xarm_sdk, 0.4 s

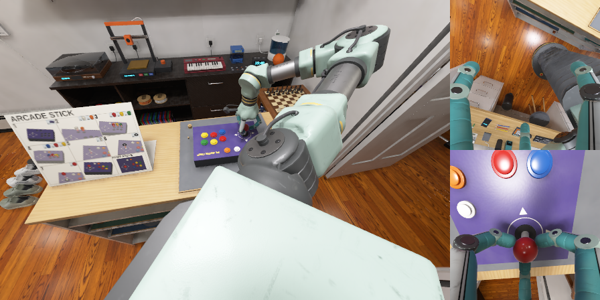R 212 -571 103, 0 0 -100, 2 -100 0, 33, tips 0 -24 132, 22 13 132, -22 12 133. L 403 206 472, 0 0 -100, 0 -100 0, 142, tips 0 82 147, 71 -41 147, -71 -41 147. Base. Head -62 52. Camera 59 -69 604, 28 -55 -79, -89 -46 0
right.set_servo_cartesian([212.5, -571.1, 103.4, 179.7, 0.1, 1.3])
right.set_gripper_position(200)
right.move_thumb(0.0, -23.9, 132.3)
right.move_index(21.6, 12.8, 132.4)
right.move_middle(-21.8, 12.4, 132.5)
left.set_servo_cartesian([402.6, 206.4, 472.4, -180.0, 0.1, 0.1])
left.set_gripper_position(850)
left.move_thumb(0.0, 82.0, 146.6)
left.move_index(71.1, -41.1, 146.5)
left.move_middle(-71.1, -41.1, 146.5)
base.move(0.0, 0.0, 0.0)
head.move(-62.4, 51.8)

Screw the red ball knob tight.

right.set_servo_cartesian([212.2, -571.5, 103.6, 180.0, -0.1, -9.4])
right.set_gripper_position(90)
right.move_thumb(0.0, -17.9, 128.5)
right.move_index(10.4, 6.0, 126.7)
right.move_middle(-10.6, 5.8, 126.8)
left.set_servo_cartesian([402.5, 206.4, 472.4, -180.1, 0.0, 0.1])
head.move(-62.3, 51.8)
